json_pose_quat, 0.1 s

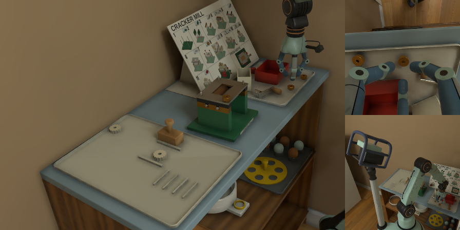R 250 -318 66, 0 0 -100, 84 55 0, 29, tips 0 -23 147, 20 11 146, -19 12 146. Base. Camera 303 1030 713, 25 -82 -52, -97 -24 -9
{"arm": {"position": [0.250, -0.318, 0.066], "rotation": [0.003, -0.477, -0.879, -0.001], "gripper": 0.029, "thumb": [0.000, -0.023, 0.147], "index": [0.020, 0.011, 0.146], "middle": [-0.019, 0.012, 0.146]}, "base": [0.000, 0.000, 0.000]}

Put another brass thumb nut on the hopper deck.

{"arm": {"position": [0.251, -0.317, 0.057], "thumb": [0.000, -0.022, 0.147], "index": [0.019, 0.012, 0.146]}}
